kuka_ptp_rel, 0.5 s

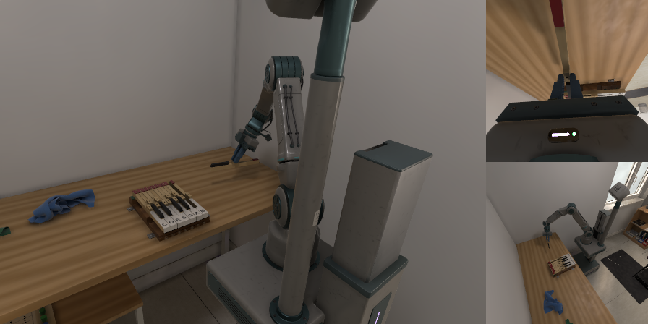R joints 27 31 -5 100 36 58 48, 552 -168 128, 20 42 -89, -97 22 -11, 11. Torso joints 450. Base. Camera -376 561 649, 70 -58 -41, -62 -78 5

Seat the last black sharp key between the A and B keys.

PTP_REL {A1 -2.99, A2 1.31, A3 3.31, A4 -2.65, A5 -6.74, A6 6.50, A7 -8.12}
GRIP(0.1)
